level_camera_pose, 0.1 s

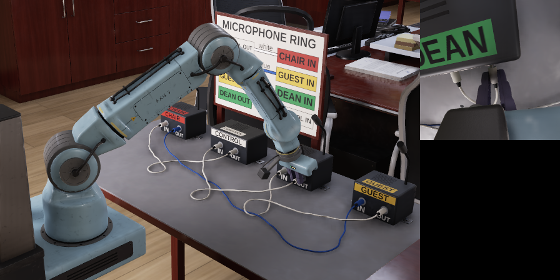R 249 770 1579, 27 92 28, 70 1 -71, 12. Base. Camera 814, 1 39 92, 100 -1 0
R562692645527592528570501429012 B500500500

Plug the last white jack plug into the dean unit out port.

R564692647528592529571501429000
